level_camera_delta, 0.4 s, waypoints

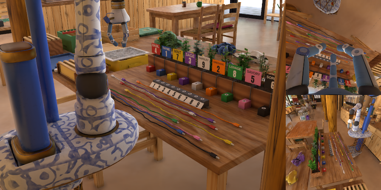R -111 317 1392, 0 100 0, -50 0 87, 30, tips 0 -30 147, 17 10 147, -17 10 147. Base. Camera 1505, -2 38 93, 100 4 0

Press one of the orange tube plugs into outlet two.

R500500500500500500499t500500500i500500500m500500500 B527546509
